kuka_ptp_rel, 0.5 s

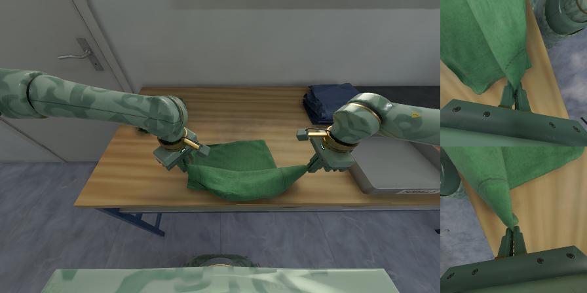R joints 103 67 -106 125 -124 95 -60, 398 -290 63, -1 1 -100, 100 0 -1, 4. L joints 107 33 -109 120 114 -87 162, 402 113 63, 0 -1 -100, -77 63 0, 6. Torso joints 287. Base. Head 0 52. Camera 162 0 475, 61 0 -79, 0 -100 0

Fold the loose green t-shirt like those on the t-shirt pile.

R: PTP_REL {A1 -2.39, A2 -5.07, A3 -1.14, A4 -8.60, A5 1.22, A6 -4.34, A7 -1.42}
R: GRIP(3.9)
L: PTP_REL {A1 -3.25, A2 -1.88, A3 -0.28, A4 -8.24, A5 -1.56, A6 1.42, A7 -1.94}
L: GRIP(7.0)
SET_torso({t1 1.0})
